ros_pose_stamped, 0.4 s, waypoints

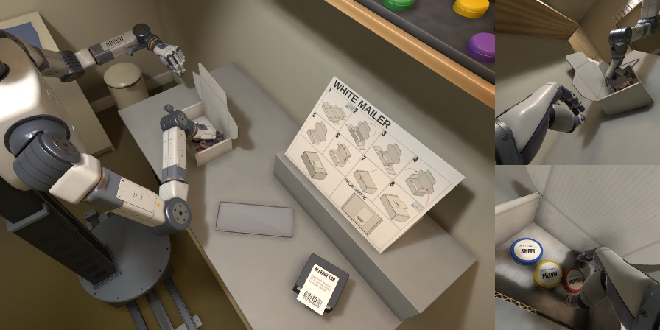R 506 -57 17, 0 0 -100, 100 -5 0, 69, tips 15 6 125, 24 91 125, 6 89 125, -10 41 62, -22 40 55. L 568 239 134, 19 -61 -77, -23 73 -64, 3, tips 15 -38 124, 23 -56 125, 7 -56 125, -10 -40 66, -22 -39 59. Base. Camera 192 -782 997, 33 46 -82, 82 -57 0
right_pose: {position: {x: 0.5065, y: -0.0569, z: 0.0173}, orientation: {x: -0.724, y: -0.690, z: 0.002, w: 0.001}}
right_gripper: {position: 0.0685}
right_thumb: {thumb_x: 0.0150, thumb_y: 0.0064, thumb_z: 0.1245}
right_index: {index_x: 0.0236, index_y: 0.0907, index_z: 0.1252}
right_middle: {middle_x: 0.0063, middle_y: 0.0892, middle_z: 0.1247}
right_ring: {ring_x: -0.0097, ring_y: 0.0408, ring_z: 0.0616}
right_little: {little_x: -0.0216, little_y: 0.0398, little_z: 0.0554}
left_pose: {position: {x: 0.5679, y: 0.2394, z: 0.1339}, orientation: {x: -0.142, y: 0.929, z: -0.337, w: 0.050}}
left_gripper: {position: 0.0033}
left_thumb: {thumb_x: 0.0153, thumb_y: -0.0375, thumb_z: 0.1245}
left_index: {index_x: 0.0234, index_y: -0.0555, index_z: 0.1249}
left_middle: {middle_x: 0.0066, middle_y: -0.0561, middle_z: 0.1254}
left_ring: {ring_x: -0.0097, ring_y: -0.0401, ring_z: 0.0665}
left_little: {little_x: -0.0215, little_y: -0.0392, little_z: 0.0594}
base: {forward: 0.0000, left: 0.0000, turn_left: 0.000}

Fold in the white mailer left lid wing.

right_pose: {position: {x: 0.5065, y: -0.0570, z: 0.0111}, orientation: {x: -0.724, y: -0.690, z: 0.002, w: 0.001}}
right_gripper: {position: 0.0673}
right_thumb: {thumb_x: 0.0150, thumb_y: 0.0099, thumb_z: 0.1245}
right_index: {index_x: 0.0238, index_y: 0.0863, index_z: 0.1252}
right_middle: {middle_x: 0.0066, middle_y: 0.0918, middle_z: 0.1249}
right_ring: {ring_x: -0.0097, ring_y: 0.0405, ring_z: 0.0657}
right_little: {little_x: -0.0212, little_y: 0.0391, little_z: 0.0589}
left_pose: {position: {x: 0.6182, y: 0.1851, z: 0.1297}, orientation: {x: -0.072, y: 0.909, z: -0.409, w: 0.029}}
left_gripper: {position: 0.0036}
left_thumb: {thumb_x: 0.0152, thumb_y: -0.0375, thumb_z: 0.1238}
left_index: {index_x: 0.0234, index_y: -0.0556, index_z: 0.1249}
left_middle: {middle_x: 0.0065, middle_y: -0.0557, middle_z: 0.1247}
left_ring: {ring_x: -0.0098, ring_y: -0.0400, ring_z: 0.0665}
left_little: {little_x: -0.0209, little_y: -0.0393, little_z: 0.0590}
base: {forward: 0.0000, left: 0.0002, turn_left: 0.000}
